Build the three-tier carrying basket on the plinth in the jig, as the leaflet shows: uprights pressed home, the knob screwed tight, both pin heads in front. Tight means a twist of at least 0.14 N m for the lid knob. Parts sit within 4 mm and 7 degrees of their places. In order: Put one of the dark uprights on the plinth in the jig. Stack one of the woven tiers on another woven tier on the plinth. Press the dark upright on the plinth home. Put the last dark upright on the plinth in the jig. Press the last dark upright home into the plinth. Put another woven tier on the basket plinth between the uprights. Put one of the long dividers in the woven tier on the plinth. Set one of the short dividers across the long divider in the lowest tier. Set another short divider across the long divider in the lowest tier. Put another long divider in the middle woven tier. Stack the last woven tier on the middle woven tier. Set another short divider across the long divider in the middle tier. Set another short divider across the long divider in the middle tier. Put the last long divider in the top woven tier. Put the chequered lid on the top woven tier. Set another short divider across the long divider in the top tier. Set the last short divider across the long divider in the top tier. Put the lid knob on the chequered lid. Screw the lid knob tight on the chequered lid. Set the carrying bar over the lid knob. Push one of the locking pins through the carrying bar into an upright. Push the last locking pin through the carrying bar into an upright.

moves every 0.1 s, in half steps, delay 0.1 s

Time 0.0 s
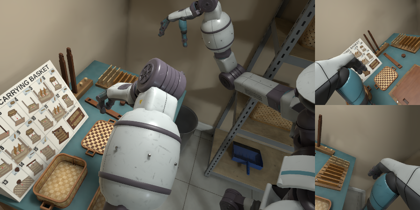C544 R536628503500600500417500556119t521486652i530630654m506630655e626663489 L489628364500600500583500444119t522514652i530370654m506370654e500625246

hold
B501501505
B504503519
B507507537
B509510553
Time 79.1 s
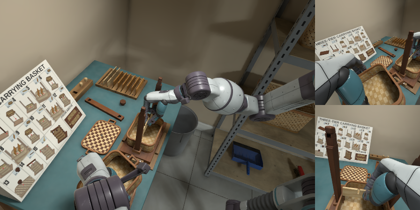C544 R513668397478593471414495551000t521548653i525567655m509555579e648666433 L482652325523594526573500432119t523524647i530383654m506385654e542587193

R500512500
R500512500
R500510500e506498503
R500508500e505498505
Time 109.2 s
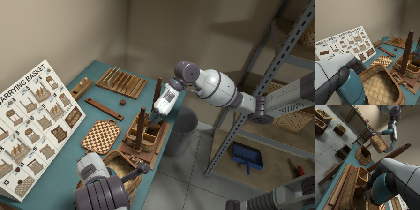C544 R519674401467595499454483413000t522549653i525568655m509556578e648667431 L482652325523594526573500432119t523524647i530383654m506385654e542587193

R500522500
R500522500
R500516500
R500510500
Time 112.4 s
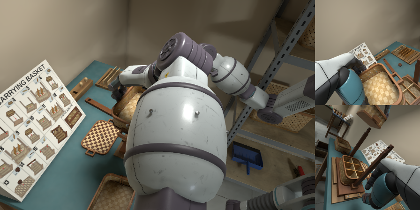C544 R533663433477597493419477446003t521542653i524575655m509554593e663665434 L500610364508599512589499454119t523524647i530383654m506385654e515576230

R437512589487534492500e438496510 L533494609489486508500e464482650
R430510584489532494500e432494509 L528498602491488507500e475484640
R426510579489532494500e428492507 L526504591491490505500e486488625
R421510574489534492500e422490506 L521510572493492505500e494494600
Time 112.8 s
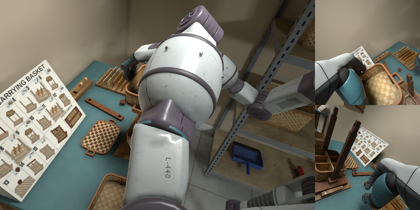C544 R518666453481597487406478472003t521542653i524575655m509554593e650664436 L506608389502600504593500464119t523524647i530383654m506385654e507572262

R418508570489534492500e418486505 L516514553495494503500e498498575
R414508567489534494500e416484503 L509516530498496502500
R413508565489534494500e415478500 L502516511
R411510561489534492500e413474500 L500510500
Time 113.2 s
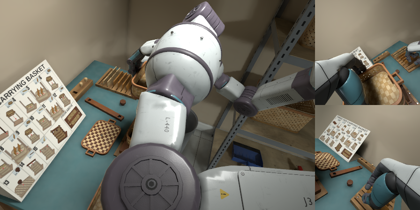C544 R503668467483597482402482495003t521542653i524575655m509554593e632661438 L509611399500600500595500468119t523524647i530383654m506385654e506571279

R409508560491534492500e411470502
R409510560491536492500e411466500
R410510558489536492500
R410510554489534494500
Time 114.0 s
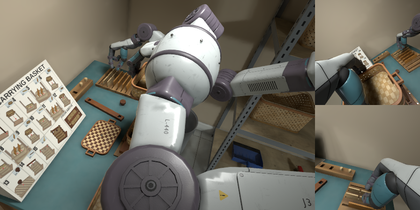C544 R466672491484594471410498543003t521542653i524575655m509554593e594642439 L509612399500600500595501468119t523524647i530383654m506385654e506572279

R469522517498512498500
R483522507
R494518501
R498512498
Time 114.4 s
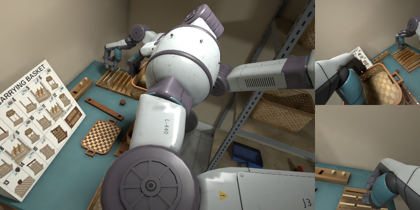C544 R459677495484594469414502551003t521542653i524575655m509554593e587636440 L509612399500600500595501468119t523524647i530383654m506385654e506572279

R500504500502502500500
hold
hold
L500508498502502500500
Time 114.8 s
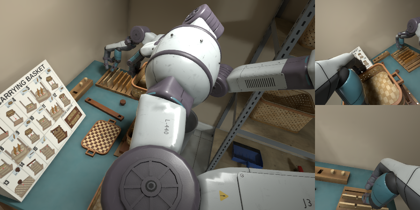C544 R459678495483594470414501552003t521542653i524575655m509554593e587636439 L509612399500600500595501468119t523524647i530383654m506385654e506572278

L502516498504502501500
R500500498 L503516496
L500512498
L500512500
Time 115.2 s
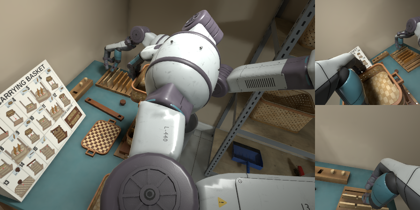C544 R459678495483594470414501552003t521542653i524575655m509554593e587637439 L509615398499600502594501467119t523524647i530383654m506385654e506574277

L500514502
L500514502
L500512500
hold
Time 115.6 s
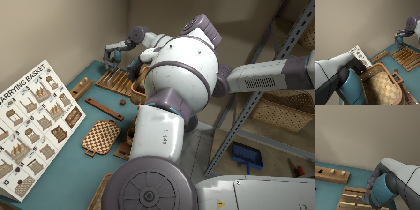C544 R459678495483594470414501552003t521542653i524575655m509554593e587637439 L509617398499600502594501467119t523524647i530383654m506385654e506576277

hold
hold
L500508500
L500516500
L500522500
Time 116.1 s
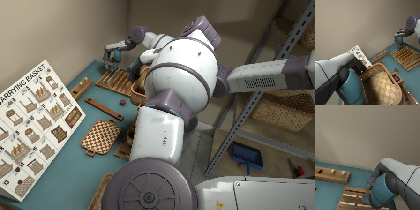C544 R459678495483594470414501552003t521542653i524575655m509554593e587637439 L509618398499600502594501467119t523524647i530383654m506385654e506577277

L500524500
L500522500
L500520500
L500516500e500502498
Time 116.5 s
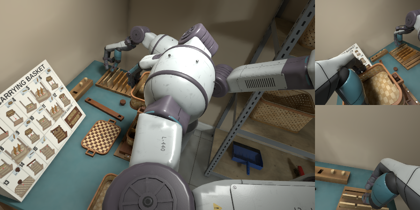C544 R459678495483594470414501552003t521542653i524575655m509554593e587637439 L509624398499600502594501467119t523524647i530383654m506385654e507580276

L500512500
L500506500
hold
hold
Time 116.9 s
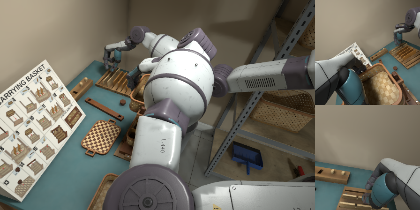C544 R459678495483594470414501552003t521542653i524575655m509554593e587637439 L509627398499600502594501467119t523524647i530383654m506385654e507581276

hold
L500508500
L500520500
L500538500
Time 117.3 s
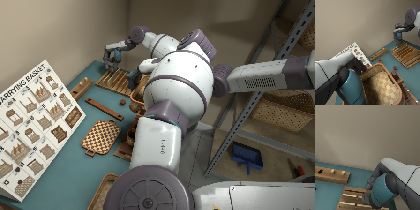C544 R459678495483594470414501552003t521542653i524575655m509554593e587637439 L509628398499600502594501467119t523524647i530383654m506385654e507581276

L500552500
L500568500e507534495
L500582500e509538495
L500586500e511542496
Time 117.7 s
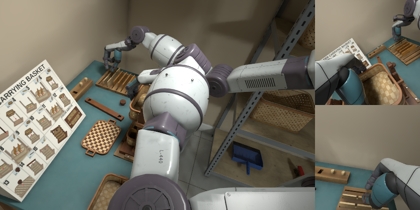C544 R459678495483594470414501552003t521542653i524575655m509554593e587637439 L509641398499600502594501467119t523524647i530383654m506385654e508587276

L500586500e513544496
L500574500e511538496
L500564500e511532498
L500550500e509524497
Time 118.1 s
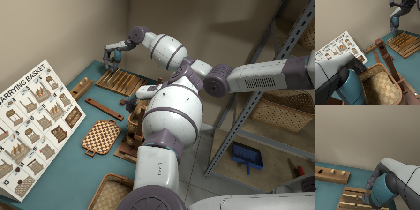C544 R459678495483594470414501552003t521542653i524575655m509554593e587637439 L509656398499600502594501467119t523524647i530383654m506385654e511596275

L500538500e506518499
L500526500
L502518498
L500508500
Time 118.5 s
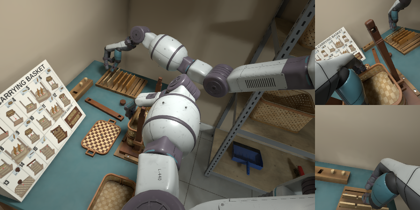C544 R459678495483594470414501552003t521542653i524575655m509554593e587637439 L509665398499600502594501467119t523524647i530383654m506385654e512600275

L500502500
hold
hold
R500510502
R500520502
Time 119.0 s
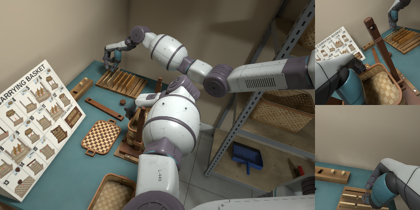C544 R459678495483594470414501552003t521542653i524575655m509554593e587637439 L509666398499600502594501467119t523524647i530383654m506385654e512601275

R500530500
R500536500
R500530500
R500520500
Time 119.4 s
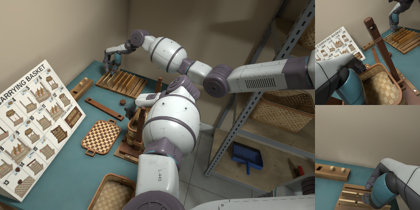C544 R459684495483594470414501552003t521542653i524575655m509554593e587637439 L509666398499600502594501467119t523524647i530383654m506385654e512601275

R498510500
hold
R500502500
Rt500498501
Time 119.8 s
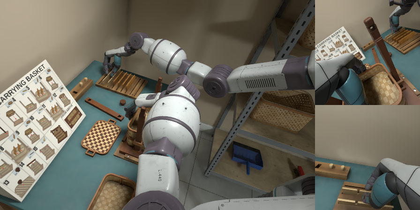C544 R459686495483594470414501552001t522543653i524575655m509554593e587637438 L509666398499600502594501467119t523524647i530383654m506385654e512601275

hold
Rt499499501i500499500 Lt499496501i500501500m500499500
Rt499503500i500496500 Lt499498501
Rt499505500i500495500 Lt500501500i500499500m500501500
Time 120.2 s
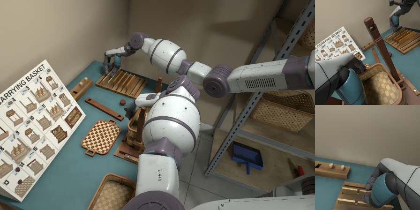C544 R459686495483594470414501552001t522543653i524575655m509554593e587637438 L509666398499600502594501467119t523524647i530383654m506385654e512601275

Rt500505500i501495500 Lt500501499m500501500
Rt500505500i501495500 Lt500501499i500499500
Rt500505500i501495500 Lt500500499i500499500m500500501
Rt500503499i500497499m500500499 Lt502502498i500498500m500498500
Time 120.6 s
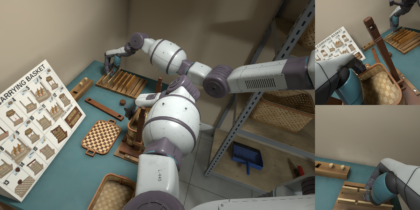C544 R459687495483594470414501552000t521548654i525570655m509554593e587637438 L509666398499600502594501467119t523526646i530382654m506383654e512601275

Rt501506497i501493497m500500497 Lt500505496i500493500m500493500
Rt501509496i501491496m500499496 Lt497507494i500488499m500485499
Rm500500496 Lt497508494i500484494m500482495
Rt501510497i501491497m500500496 Lt499507493i500484491m500483492
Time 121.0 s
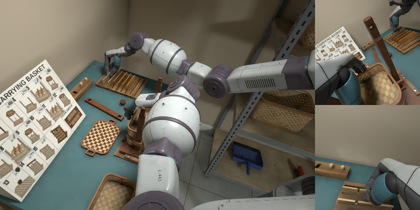C544 R459687495483594470414501552000t521549653i525568655m509554590e587637438 L509666398499600502594501467119t523532641i530373654m506374655e512601275

Rm500500496 Lt500505495i500485491m500486492
Rm500500496 Lt500503496i500491494m500491494
R500492500 L500492500t500500499i500496497
R500480500m500500496 L500482500t500498501
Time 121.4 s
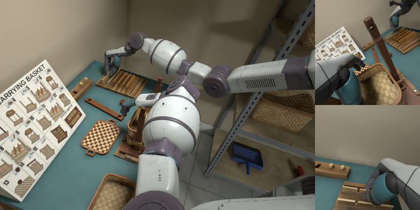C544 R459687495483594470414501552000t521549653i525568655m509554585e587637438 L509666398499600502594501467119t521540634i530355644m506355646e512601275

R500464500 L500464498t500499502
R503450496m500500496 L501448496t500498503e490470496
R505440481 L497436479t500498504e487462480
R509436459m500501498 L493434456e488462460
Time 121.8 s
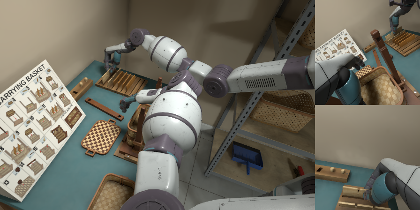C544 R459680495483594470414501552000t521549653i525568655m509554581e587637439 L509659398499600502594502467119t522538636i530354643m506354644e511597274

R515438434500500500500 L489442431498498498500t500498502e492466438
R515436417502498502500 L485444417498496500500t500497501e496466422
R517440408 L482460408t500496501e504472410
R520450404 L479482403498498500500t500497501e512480401
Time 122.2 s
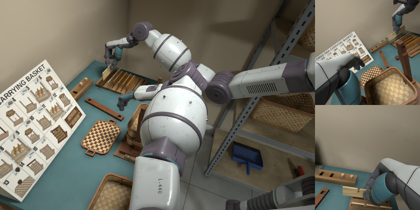C544 R462666483482594471414499552000t521549653i525568655m509555579e592644435 L507646385499600502595501468119t522534640i530354643m506354644e510590262

R524462403498500500500 L474508401t499500500e519490398
R522466400 L469526404e524498399
R523472396 L466538407498498498500e530504404
R525470397e520528465 L466540411e535502408
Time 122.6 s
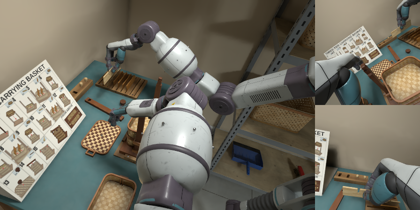C544 R466657465481594472414498552000t521549653i525568655m509555579e597652426 L503645367499600501595501469119t522530642i530354643m506354644e513587240

R529476397e533524485 L466546411500498500500e538502413
R533480398e533524485 L465550413e540504417
R539482399e528528474 L465548415500498500500e539504423
R540482401498500500500e534522493 L463550417e539502431
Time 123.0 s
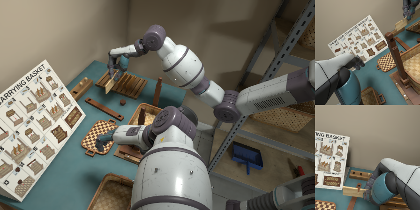C544 R473651440481594472414498552000t521549653i525568655m509555579e603658421 L495656346500600501595501470119t521530642i530354643m506354644e522588222

R544486402e538518500 L466552424498498500500e536502441
R551484407498498500500 L470546434500498502500e532502452
R561486413 L479544452500498502500
R570490416 L487544468
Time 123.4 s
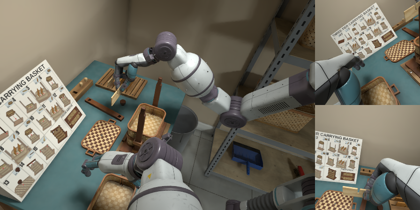C544 R483647420480594472415498552000t521549653i525568655m509555579e610663418 L488666329499600500596501471119t521530642i530354643m506354644e529588209

R577488425500500500500 L494532485
R582492434 L497522493
R579498448 L500512500
R571500459498498500500
